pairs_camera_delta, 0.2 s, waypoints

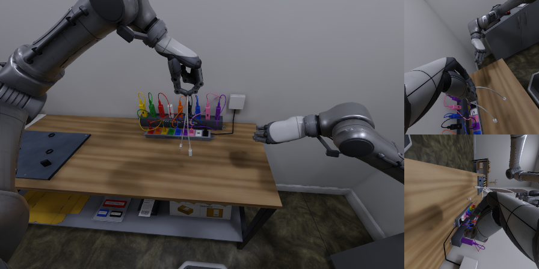R 217 6 542, -20 1 98, -96 18 -20, 14, tips 15 29 134, 16 72 136, 7 47 80, -11 43 71. L -44 -120 434, 0 74 68, -99 7 -7, 0, tips 19 -47 123, 20 -58 124, 7 -48 69, -11 -45 62. Base. Head 4 42. Camera 555, 0 -74 -67

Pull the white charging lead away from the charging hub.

R: position x=+1 y=+0 z=-1 grip=+1 thumb thumb_x=+0 thumb_y=+0 thumb_z=+0 index index_x=+0 index_y=+0 index_z=+0 middle middle_x=+0 middle_y=+0 middle_z=+0 ring ring_x=+0 ring_y=+0 ring_z=+0 | L: position x=-1 y=-1 z=-1 rotation rx=-0.3 ry=-0.1 rz=+0.1 thumb thumb_x=+1 thumb_y=-8 thumb_z=-3 index index_x=+1 index_y=+6 index_z=-3 middle middle_x=+0 middle_y=+0 middle_z=+0 ring ring_x=+0 ring_y=+1 ring_z=+2 | base forward=+0 left=+0 turn_left=+0.0 | head pan=-0.7 tilt=+0.0
